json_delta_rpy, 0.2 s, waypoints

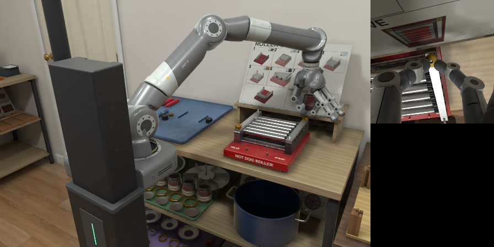R 658 -354 137, 6 0 -100, -18 -98 -1, 5, tips 0 -16 176, 30 125 157, 0 13 178, -30 125 157. Base. Camera -592 -725 620, 72 58 -39, 61 -79 -5

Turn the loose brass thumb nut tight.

{"arm": {"position": {"x": 0.1, "y": 0.4, "z": -6.0}, "rotation": {"roll": -0.1, "pitch": -0.1, "yaw": 6.1}, "grip": 0.04, "thumb": {"thumb_x": 0.0, "thumb_y": 0.2, "thumb_z": 0.4}, "index": {"index_x": 0.0, "index_y": -0.9, "index_z": 0.7}, "middle": {"middle_x": 0.0, "middle_y": -0.1, "middle_z": 0.0}, "ring": {"ring_x": 0.0, "ring_y": -0.2, "ring_z": 0.4}}}
